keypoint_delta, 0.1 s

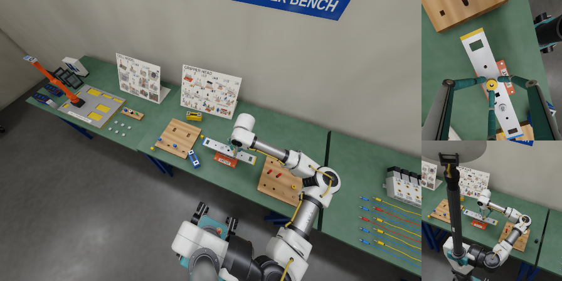R 144 857 380, 0 100 0, -97 0 -25, 32, tips 0 -22 199, 20 11 200, -20 11 200. Base. Camera 973, 0 88 47, 100 0 0

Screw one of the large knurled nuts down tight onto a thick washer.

R500500500485500530514499468t500500500i500500500m501500500 B500500500
